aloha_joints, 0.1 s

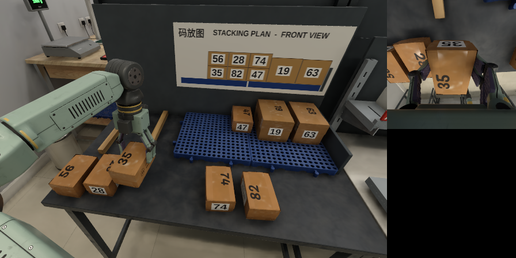R joints -71 106 81 101 70 103 -17, 659 166 936, -13 4 -99, -25 -97 0, 82. Torso joints 610. Base. Head -1 38. Camera 242 -2 1353, 79 -2 -61, -2 -100 0
[-1.246, 1.846, 1.406, 1.759, 1.229, 1.805, -0.304, 0.68, 0.610, 0.000, 0.000, 0.000, -0.025, 0.660]

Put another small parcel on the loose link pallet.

[-1.147, 1.884, 1.406, 1.683, 1.240, 1.826, -0.008, 0.66, 0.610, 0.000, 0.000, 0.000, -0.028, 0.660]
